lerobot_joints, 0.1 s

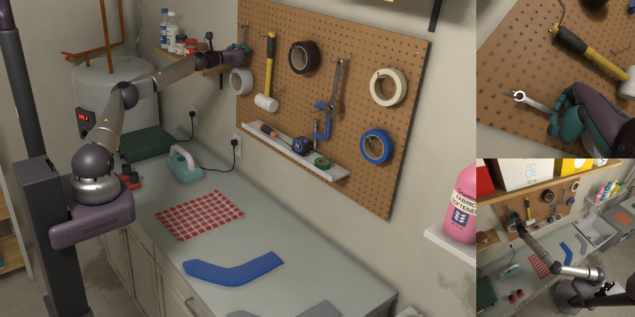R joints -51 77 -88 39 16 17 160, 854 348 677, 84 54 9, 55 -83 -10, 4, tips 18 30 107, 19 53 108, 7 44 65, -10 41 58, -21 41 53. Torso joints 993. Camera -234 -1140 1183, 51 70 -50, 82 -58 2
{"j1.pos": -50.5, "j2.pos": 77.1, "j3.pos": -87.6, "j4.pos": 39.0, "j5.pos": 16.5, "j6.pos": 16.9, "j7.pos": 159.9, "grip.pos": 4, "thumb_x.pos": 17.6, "thumb_y.pos": 30.0, "thumb_z.pos": 106.6, "index_x.pos": 19.1, "index_y.pos": 52.9, "index_z.pos": 107.8, "middle_x.pos": 6.7, "middle_y.pos": 44.3, "middle_z.pos": 65.2, "ring_x.pos": -9.6, "ring_y.pos": 41.4, "ring_z.pos": 58.4, "little_x.pos": -21.3, "little_y.pos": 41.3, "little_z.pos": 52.9, "t1.pos": 992.8}

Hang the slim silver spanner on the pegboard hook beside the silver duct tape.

{"j1.pos": -50.4, "j2.pos": 77.2, "j3.pos": -87.7, "j4.pos": 38.8, "j5.pos": 16.5, "j6.pos": 17.0, "j7.pos": 160.1, "grip.pos": 2, "thumb_x.pos": 16.9, "thumb_y.pos": 31.6, "thumb_z.pos": 105.2, "index_x.pos": 19.5, "index_y.pos": 50.4, "index_z.pos": 106.8, "middle_x.pos": 6.6, "middle_y.pos": 44.4, "middle_z.pos": 66.0, "ring_x.pos": -9.7, "ring_y.pos": 41.5, "ring_z.pos": 58.3, "little_x.pos": -21.0, "little_y.pos": 41.3, "little_z.pos": 52.7, "t1.pos": 992.7}
